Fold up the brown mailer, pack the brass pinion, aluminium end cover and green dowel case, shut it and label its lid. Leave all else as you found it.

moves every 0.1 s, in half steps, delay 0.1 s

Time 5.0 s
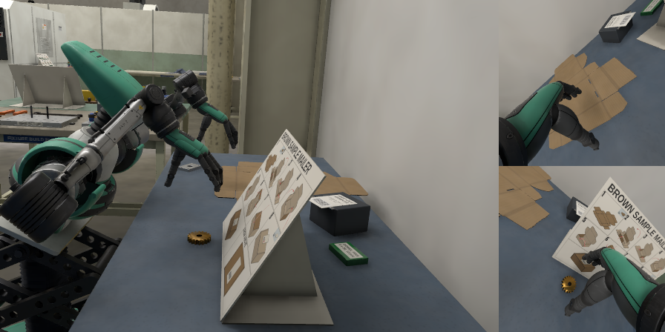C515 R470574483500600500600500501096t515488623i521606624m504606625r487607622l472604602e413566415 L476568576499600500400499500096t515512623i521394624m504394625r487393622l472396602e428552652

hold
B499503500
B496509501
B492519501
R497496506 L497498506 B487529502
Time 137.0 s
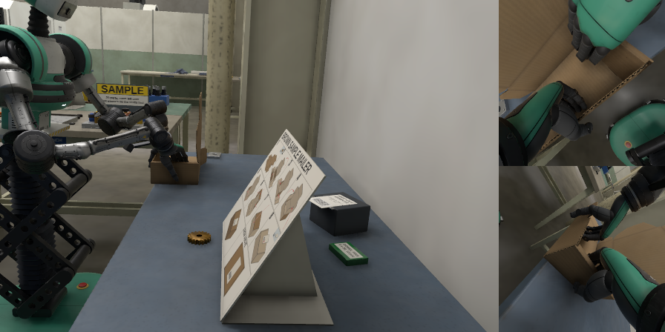C515 R444600584535593512489492599021t516532623i521568625m504569625r488566622l472568609e364566509 L423601613458591501409458503028t515482624i521440623m504438623r488436622l472435609e364571673

Rt500510497i499492498m500496499 L502500500500500500500
Rt500510497r500497500l500498500
Rt501512496i500494498m500497499l500498500
Rt502512497i500493499
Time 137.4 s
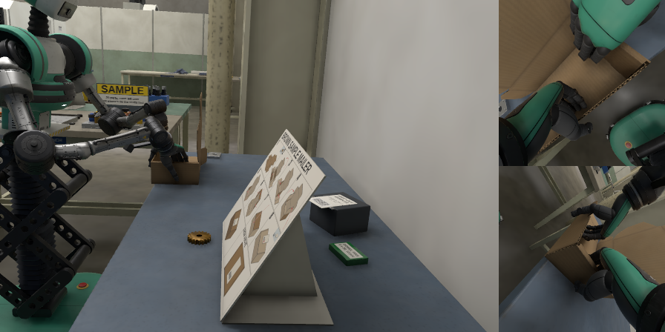C515 R444600584535593512489492599015t515535622i521564624m504565624r488564622l472566609e364566509 L423600613459591501409459503031t515482624i521437624m504435624r488436622l472435609e364571673

Rm500498500r499499500
R498500502503500492500t501508498i500495499m500499500r500498500l500498500 L498512500
R496500499507500481500t501504499i500497499m500500501 L496520497500500498500
R496502497511502469500t501501500i500499500m500501501 L492524497
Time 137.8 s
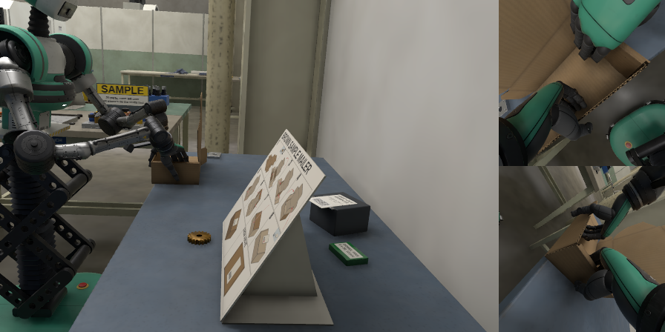C515 R444600584537592512489491599013t515535623i521563625m504564624r487562622l472564609e364566509 L423600613459591501409459503031t515482624i520437624m504435624r488436622l472435609e364571673

R501506496512502465500t501500500i500501500m500502501 L492524497
R503508496509502471500t500499500 L492522497502502502500
R505506497t500498500m500502500
Rt500499500i500498500m500499500l500499500
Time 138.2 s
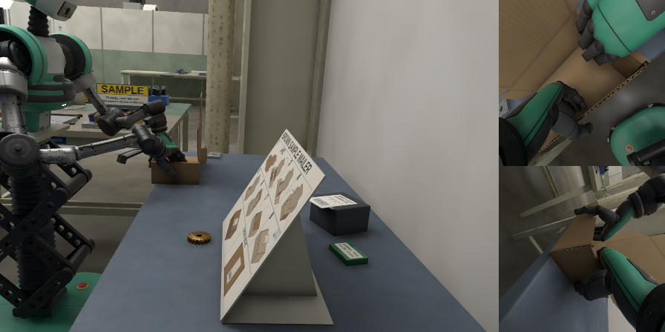C515 R444600584556581518488486598017t516533623i521565625m504565625r488562622l472563609e354569506 L423601613462592501408462503030t515482624i520439624m504436623r488436622l472435609e363571673

Rt499500500m500499500r500498499
R503500496500500500500t499494501i500503500m500502500r500505499l500508500 L492522499
Rt499492501i500506500m500504500r500506499l500509500
Ri500506500r500508499l501509500
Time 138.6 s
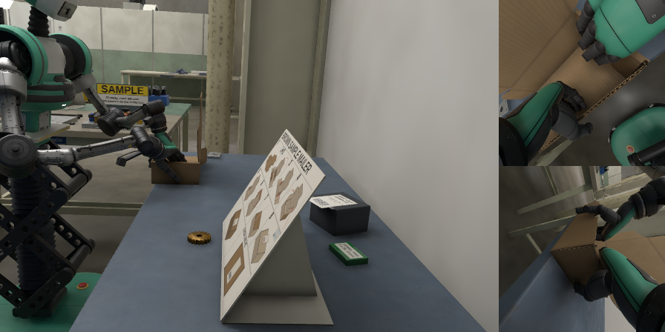C515 R445600583557580518488486598025t515528624i521568625m504568625r488566622l472568609e354569506 L423601613462592501408462503030t515483624i520439624m504436623r488436622l472435609e363571673

R502502500i500503500m500502500
Rr500502500
hold
Ri500499500
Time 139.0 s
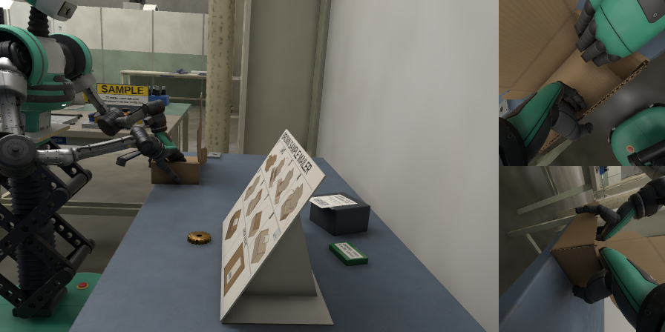C515 R445600583557580518488486598031t515525624i521572626m504570625r488570621l473572609e354569506 L423601613462592501408462503030t515483624i520439624m504436623r488436622l472435609e363571673

Rt500505500i500499500m499500500r500497500l500496500
Rm499500500r500496500l500495500
Rt500505500m500500501r500496500
Rt500504500m501500500r500496500l500495500
Rt500504500r500501500l500495500
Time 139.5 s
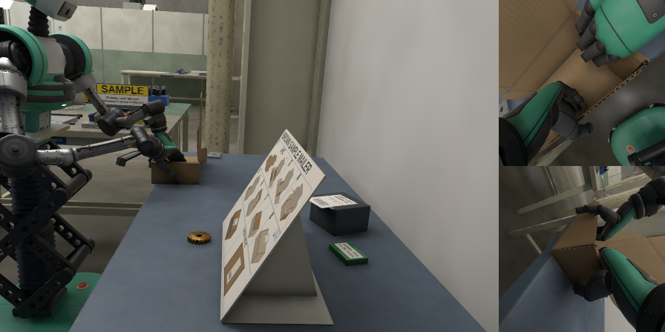C515 R445600583557580518488486598026t515530624i521572626m504571626r488567622l473567609e354569506 L423601613462592501408462503030t515483624i520439624m504436623r488436622l472435609e363571673

Rt500504500l500495500
Rt500504500l500495500
Rt500504500l500499500
Rt500504500
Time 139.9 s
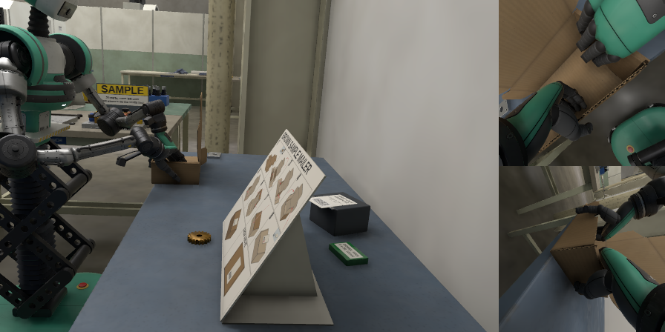C515 R445600583557580518488486598022t515534625i521572626m504571625r488568621l472563610e354569506 L423601613462592501408462503030t515482624i520439624m504436623r488436622l472435609e363571673

Rt501510496i500493498m500497499r500499500l500504500
Rt503526489i499484496m500492498r500497499
Rt506538478i499477493m500488496r500495499
Rt506537478i499480493r500495499
Rt506537478i500482494m500492497l500497499
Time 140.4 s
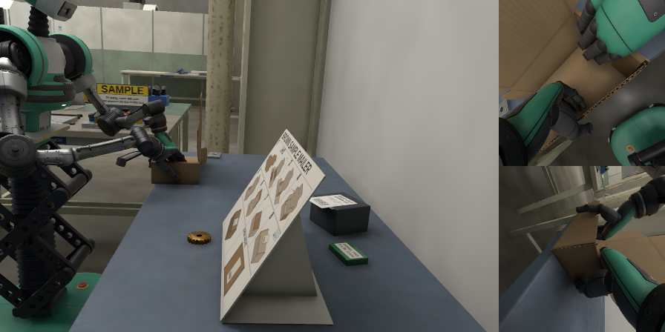C515 R445600582557580517489487598005t515542622i520561623m504563623r488565621l472567610e354569505 L423601613462592501408462503030t515483624i520439623m504436623r488436622l472435609e363571673

Ri500486495m500494498r500497499
hold
Rt505534479r500497499
hold
R499496506
R499490506
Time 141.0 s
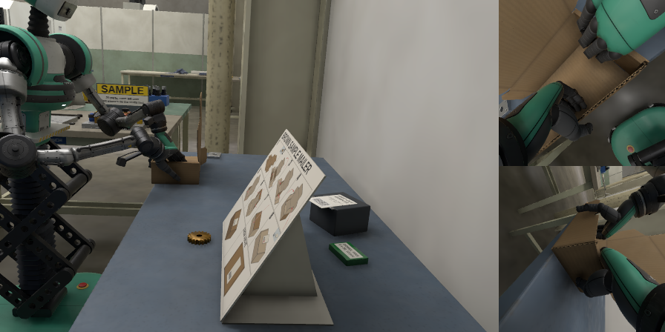C515 R445600582557581517488487598004t515543622i521561623m504562623r488563620l472565609e354568505 L423601613462592501408462503030t515483624i520439623m504436623r488436622l472435609e363571673

R499486508
R499484508m500494498
R501486508l500498500
Ri499487495
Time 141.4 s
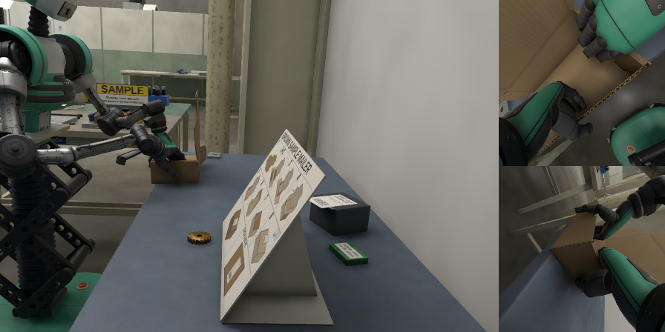C515 R445599582557581517488487598004t515543622i521561624m504562623r488563620l473565609e354568505 L423601613462593501408462503030t514483624i520439623m504437623r488436622l472435609e363571673

Rm500494497
R501490506
hold
hold
R501498506t504534480
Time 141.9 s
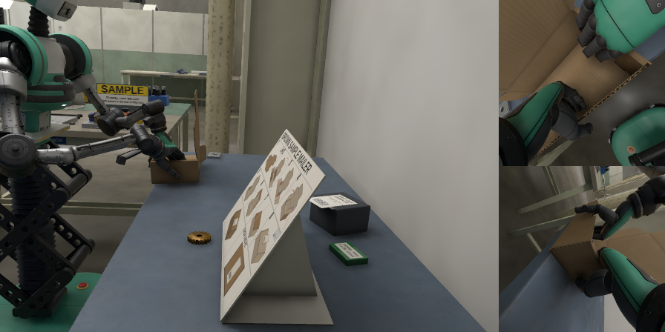C515 R445599582557581517488487598004t516543622i521561624m504562623r488563620l473565609e354568505 L423601613463593501407463503030t514483624i520439623m504437623r488436622l472435609e363571674

R499506506r500497499
R499514508m501493497
R497518508t504533480
R497522508
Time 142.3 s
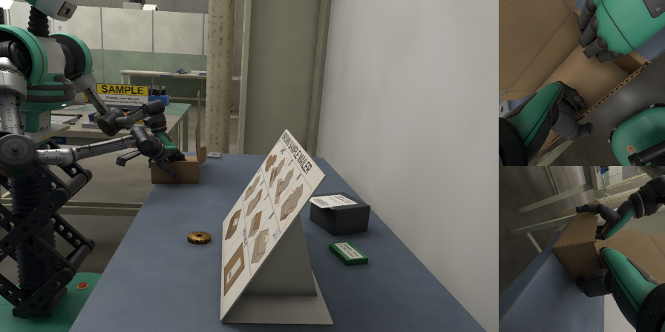C515 R445600582557580518488487598004t515543622i521561624m504562623r487563620l472565609e354568505 L423601613462592501408462503030t514483624i520439623m504436623r488436622l472435609e363571673

R495528507r501496499
R493534507t506534479i499485494m500494498r501497500
R493540507
R493540507r500496499 L494522497
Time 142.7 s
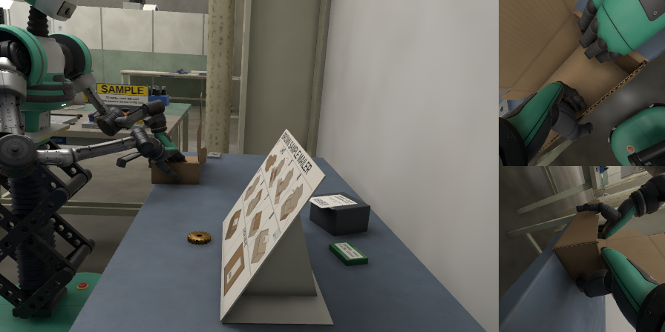C515 R445601582556581518489486598004t514543622i520561623m504562623r488564621l472565609e354569506 L423601613462592501408462503030t515482624i520439623m504436623r488436622l472435609e363571673

hold
Rr500495499
hold
hold
R497534508 L492486497500500500500t501500500i501492502m500493502r500498500l500498500
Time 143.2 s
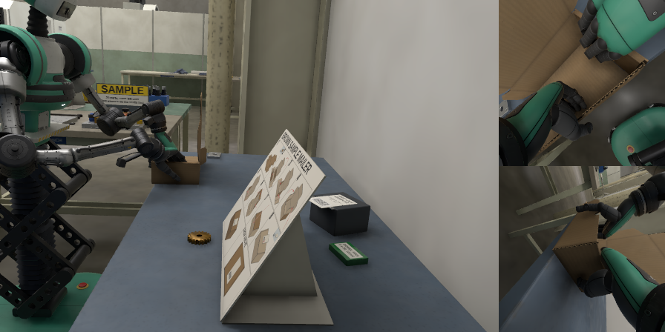C515 R445601582556581518489486598004t513543622i520561623m504562623r487563621l471565609e354569506 L423601613462592501408462503030t515482624i520439623m504436623r488436622l472435609e363571673

R497526508 L492450499501500492500t500503500i501486502m500488502r500490500l500490501
R499520506499496496500 L497418506499504480500t500508500i501482501m500485501r500485500l499483501
R499514506 L502410512498510473500t500508500i500485500m500487500r500482500l500482500
R501508506 L501412518497514471500m500491500
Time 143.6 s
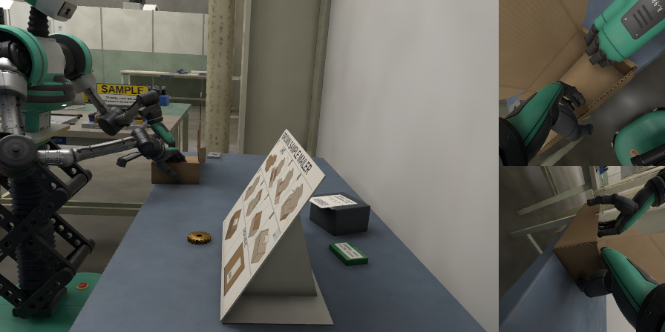C515 R445601582555581518488486598003t514543622i520561623m504562623r487563621l471565609e355569506 L422590614471596502405470505049t515486624i521422626m504422625r487425622l471421610e363571675

R501504504501498496500 L500418522496516473500t500498500i499500500m500501500r500498500l501499499
R496504497 L499446544495522479500t500499500i500501500m500501500r500500499l501501499
R488504488 L496478570495530483500r500501500
R483504483500502498500 L494498586492534487500r500499500l500499500
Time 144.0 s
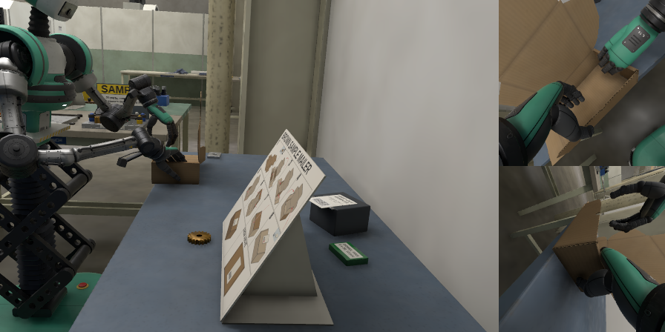C515 R445601582556581519487486598003t514544622i520562624m504563624r487563622l472565609e355568505 L422577620488599502402488518054t515488624i521419625m504419625r487418622l473417609e362568682

R479504480500504498500 L493498590492536487500
R481504479i500482493m500493497r500495498l500499500 L495498588492536487500
R481504479 L496498586494536485500
R483504479500502498500 L496500586492536487500
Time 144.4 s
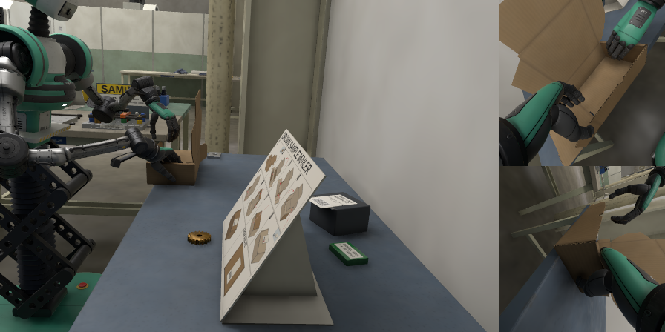C515 R441601578556581518489486598003t515544622i520562624m504563624r487562621l472563609e351567502 L421576638498600498409499542055t515488624i521418625m504418625r487418622l472416609e347562702

R481504479 L498500587492536487500
R481504479500502498500 L500500587492534487500
R483504479500502498500t505532480r501496499l500501500 L499500581494532487500
R488504486 L499500553497520491500
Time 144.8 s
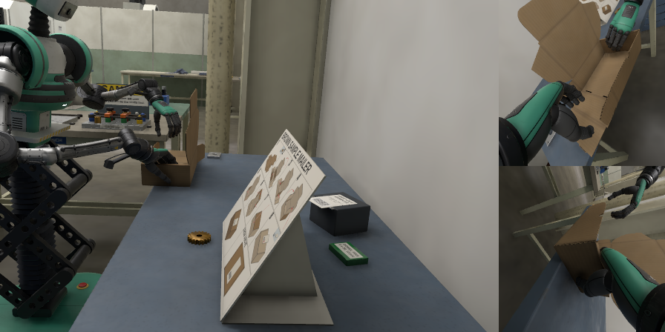C515 R438601574557581517490486599003t515544622i520562624m504563623r487562621l472563609e346566498 L421576654507599492423511563055t515488624i521418625m504418625r487418622l472416609e331551715

L500500522
L502500502500502500500
hold
hold
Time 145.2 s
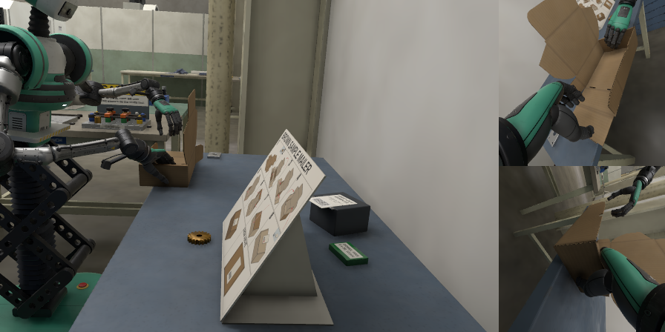C515 R437601573557581516491486599003t515544622i520562624m504563623r488562621l472564609e345565496 L421576659510599491427514567055t515488624i521418625m504418625r487418622l472416609e326547717

hold
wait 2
L498502498
Rt504532480l501499500
hold
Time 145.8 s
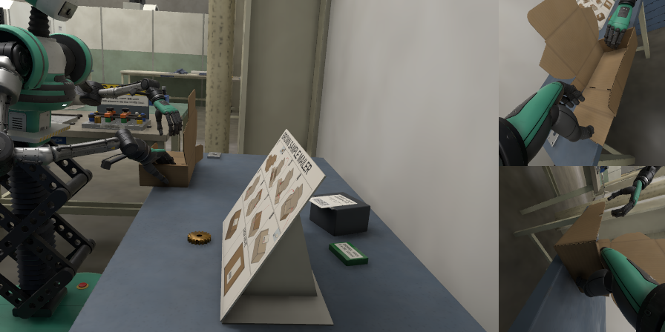C515 R437601573557581516491486599003t515544622i520562624m504563623r488562621l472564609e345565496 L421576659510599491427513567055t515488624i521418625m504418625r487418622l472416609e326547717

hold
R500500500500500500500 L500500500
hold
hold
hold
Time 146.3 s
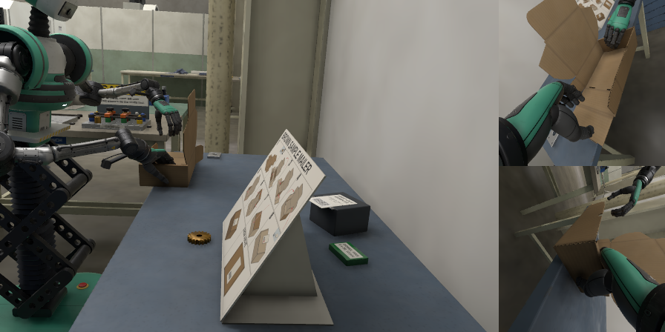C515 R437601573557581516491487599003t515544622i520562624m504563623r488562621l473564609e345565496 L421576659510599491427513567055t515488624i521418625m504418625r487418622l472416609e326547717

Rt502520490i500489496m500496498r500497499 L518518513495512495500
Rt500504499i500498500m500499500r500499500 L536536528489526492500
Rt500499500i500501500m500501500r500501500l500501500 L548548538485532491500
Rt500499500i500502500m500502500r500502500l500502500 L551548537487532492500
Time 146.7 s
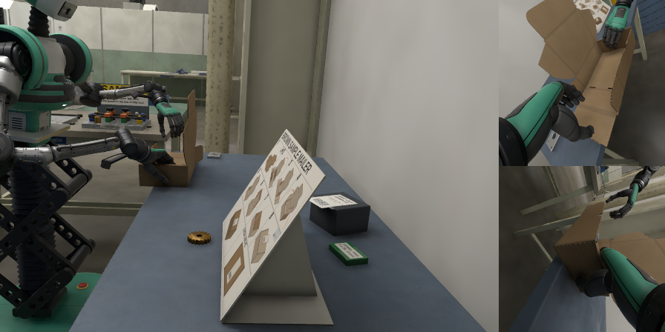C515 R437600573557581516491487599006t515543623i520563624m504563624r488563622l473564609e345565496 L425580662512598485436519574055t515488624i521418625m504418625r487418622l472416609e329550715

Rt500499499i500502500m500502500r500503500l500503500 L559546526489530492500
Rt500499499i500503500m500503500r500503500l500503500 L569540513491528492500
Rt500488501i500508501m500508501r500507500l500506500 L585534500495524495500
Rt501480502i500509501m500509501r500507500l500508500 L597532492498518498500
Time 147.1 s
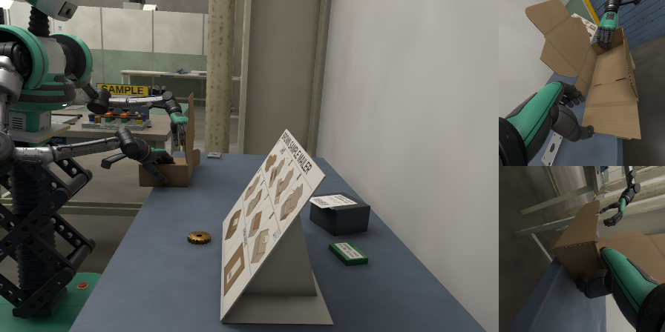C515 R437600573557581516491487599011t514540622i520566624m504566624r488566622l473567609e345565496 L438589666513596475453528584055t515488624i521418625m504418625r487418622l472416609e344557708

Rt501483502m500506501r500505500l500506500 L602530487500516500500
R500498500500500502500t500491501i500502500m500502501 L594528485502514500500
R496488499498498512500i501498500m500498500 L562516490502510498500
R494474499494498525500m500498500 L525506496
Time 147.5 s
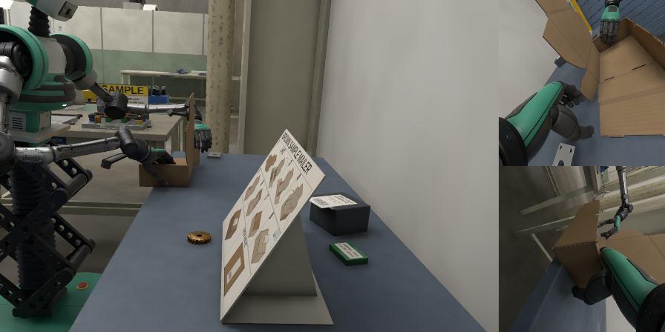C515 R437600573556581516491487599036t515522624i520574625m504574625r488572622l473574609e345565496 L456594664510596473462529588055t515488624i521418625m504418625r487418622l472416609e362557699

R492462499490498533500i500499500 L502500502
R490458500488498536500
R490458500488498536500
R492458499490498537500
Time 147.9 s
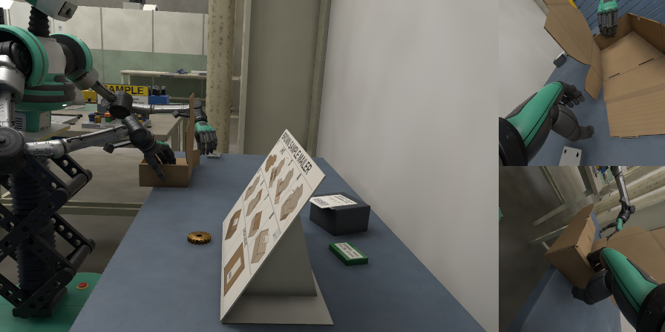C515 R435595573539591511492491599035t515522624i521572625m504572625r488572622l473574609e353562497 L459594664511596473464529589055t515488624i521418625m504418625r487418622l472416609e365556697

R492460499490498537500
R492460501490498537500
R493460505490498535500
R493464515491502531500 L500500500
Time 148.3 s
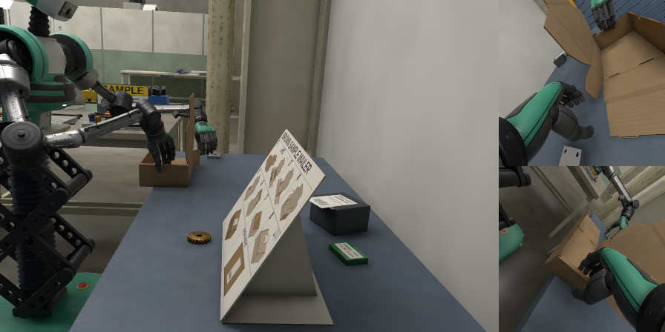C515 R432587572515599505492497600035t515522624i521572625m504572625r488572622l473574609e365559500 L459594664511596473464529589055t515488624i521418625m504418625r487418622l472416609e365556697

R500478549494510521500 L501500496
R505494580496518510500 L500500490
R506516586500518502500 L501500482498502500500
R505534568500516498500 L500502476
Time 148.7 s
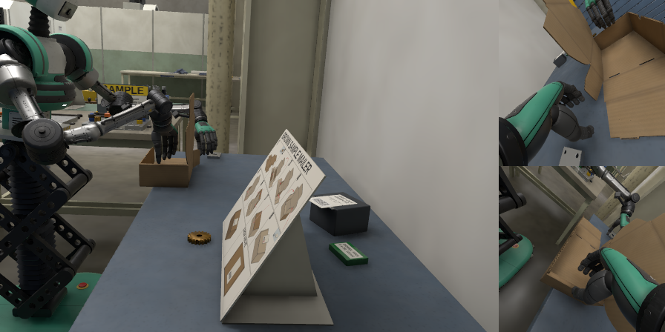C515 R431583581499600500498500600035t515522624i521572625m504572625r488572622l473574609e374558507 L459594663511596473464529589055t515488624i521418625m504418625r487418622l472416609e365556696

R502558539 L501502472498502500500
R500576514 L501502472500502500500
R498580500 L501500472
R500568498 L503500472498502500500
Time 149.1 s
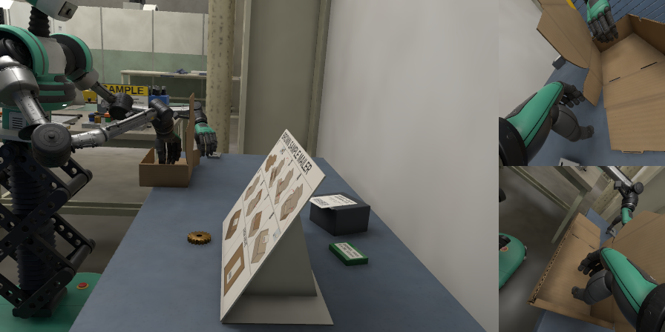C515 R432593590499600500505500600035t515522624i521572625m504572625r488572622l473574609e373562513 L459595658510596472465530589055t515488624i521418625m504418625r487418622l472416609e366557695

R500556498 L501502472498502500500
R500546500 L502502474498502500500
R500528498 L501500482
L501502492500502500500
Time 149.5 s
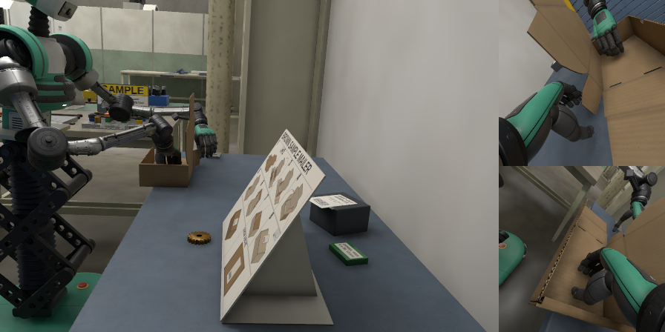C515 R432603590500600501505499600035t515521624i521571625m504571625r488572622l473574609e370564513 L459595652510595471466530589055t515488624i521418625m504418625r487418622l472416609e367558693

hold
Rt501508499i500498500m500498500
R499528496t501515497i500494499m500497499
Rt501520496i500492499m500496499 L504500501
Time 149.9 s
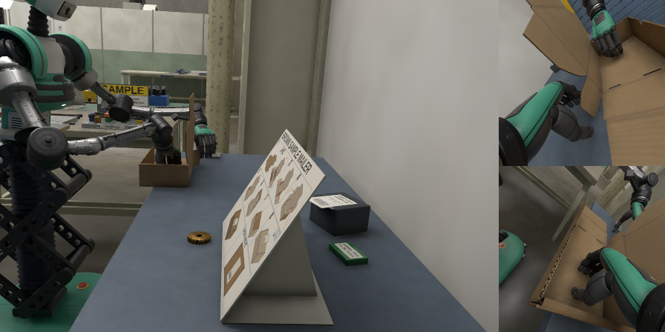C515 R432603590500600500505500600035t515521624i521571625m504571625r488572622l473574609e371564514 L459595651510595471467530589055t515488624i521418625m504418625r487418622l472416609e367558692

Rt501519496 L500500502
Rt501511498i500493500 L480500511500504500500
Rt499486503i500504502m500505502 L454500519500512500500
Ri500506502m500506502 L437498514500520500500
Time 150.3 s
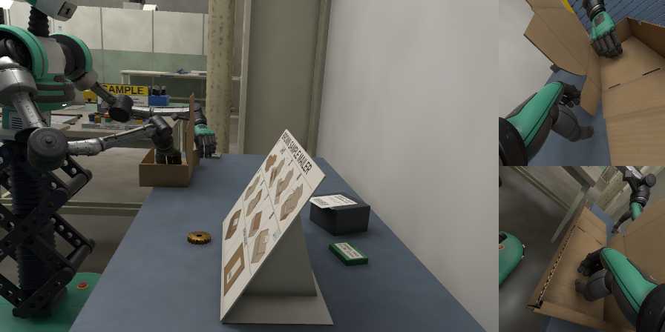C515 R432603592500600502505498600014t516538621i521567624m504567624r488572622l473574609e370565514 L456595653510595471469530590055t515488624i521418625m504418625r487418622l472416609e364559695

Rt499486503i500507503 L445500503500520502500
Rt499487502i500507502
Rt499486502i500507502m500504501 L494502499
Rt499486502i500508502
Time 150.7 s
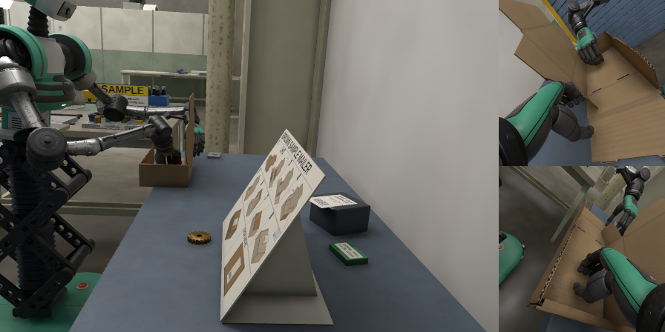C515 R432603591500600502505498600026t515528623i521569625m504571625r488572622l473574609e370565514 L447595654507595470478530593055t515488624i521418625m504418625r487418622l472416609e360560697

Rt499486502
R502502500500500500500t499486502i500509502m499503501
Rt499486502i500510502
Rt500489501m500500501
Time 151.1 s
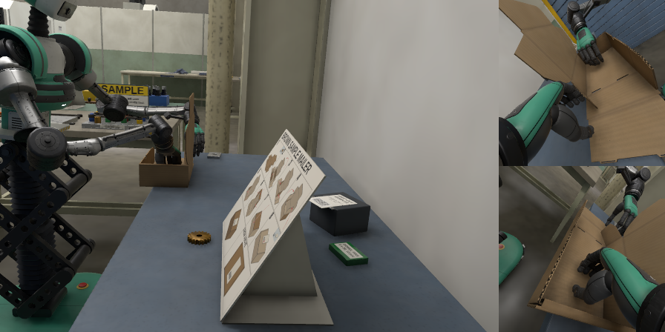C515 R432603591500600502505498600034t515522624i521570626m504573626r488572622l473574609e370565514 L447595654506595470478530593055t515488624i521418625m504418625r487418622l472416609e360560697

R500504498i500500499m500498499
Rt499497500i500498499
R499508496t499499500i500497498
R499518492496500501500t499501500i500496499 L494500499500502498500
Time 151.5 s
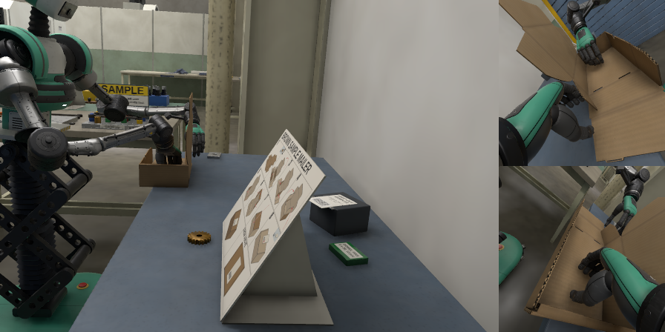C515 R432602591500600502505498600045t515514625i521576626m504572625r488572622l473574609e370565514 L447595654506595470478530593055t515488624i521418625m504418625r487418622l472416609e360560697

R498526488t499503500 L485498495500508498500
R498528489496500501500t499503500 L463500490498516498500
Rt499504500 L447500479498520500500
Rt499504500i500497500 L440502468500522500500i501500500
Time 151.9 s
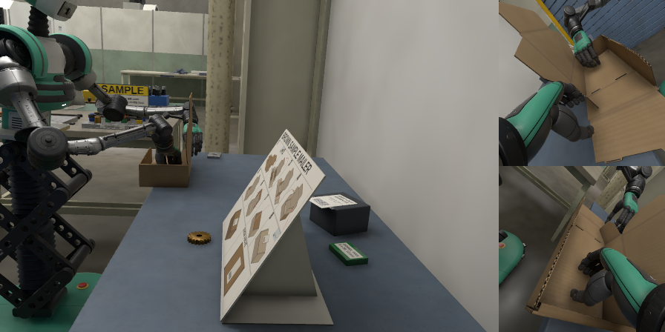C515 R432603590500600500505499600041t515517625i521574625m504572625r488572622l473574609e371564514 L444595653506595470483531594055t515488624i521418625m504418625r487418622l472416609e358560698

Rt499505500 L449500455500518502500
Rt499506500i500496500 L463502441500512502500
Rt499507500 L479502430
Rt499507500i501494501 L492502424
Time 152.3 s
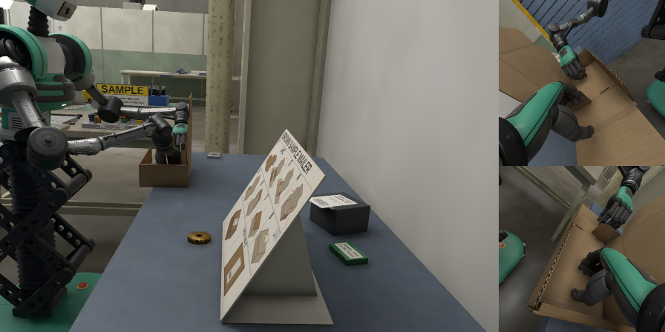C515 R432603590500600500505500600041t515517625i521575625m504572625r488572622l473574609e371564514 L432595643502595469495531595055t515488624i522419625m504419625r487418622l472416609e353563698

Rt499508500 L502500425i499500500
Rt499508499i501493500 L511500437
Rt499509499 L512500451
Ri500493499 L511500473
